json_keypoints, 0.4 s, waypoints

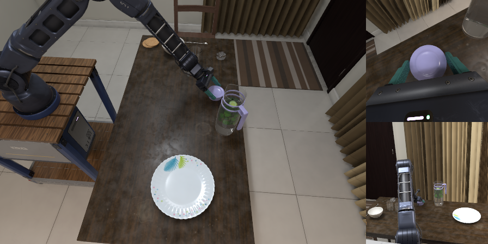R 1027 104 60, 70 -21 -68, -28 -96 0, 89. Camera 906 -656 878, -4 55 -83, 100 8 0
{"arm": {"points": [942.4, 129.2, 142.3, 1042.0, 156.8, 60.3, 1011.3, 52.0, 60.5]}}

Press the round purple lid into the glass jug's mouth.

{"arm": {"points": [950.5, 111.8, 307.1, 1050.4, 127.2, 225.4, 1015.1, 33.9, 225.5]}}
